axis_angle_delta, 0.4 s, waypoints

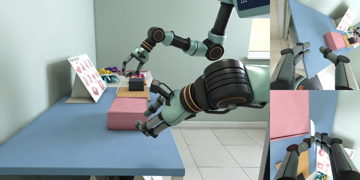R 535 -329 209, 62 -3 -79, 79 -5 62, 0, tips 0 -7 145, 12 6 146, -12 5 147. L 525 165 169, 49 -69 -53, -45 -73 52, 24, tips 0 21 145, 12 -20 147, -12 -20 146. Base. Camera 617 656 373, -12 -96 -24, -99 13 0

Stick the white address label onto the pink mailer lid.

right position: -1.0 6.7 -1.8; rotation: -0.06 0.04 -1.00 6.3; thumb: 0.0 1.0 -0.5; index: 0.0 -0.6 -0.3; middle: 0.0 -0.8 -0.3
left position: 0.0 0.2 0.0; rotation: 0.09 -0.82 0.57 0.5; gripper: 2.3; thumb: 0.0 0.0 0.0; index: 0.0 0.0 0.0; middle: 0.0 0.0 0.0
base: 0.0 -0.1 0.0
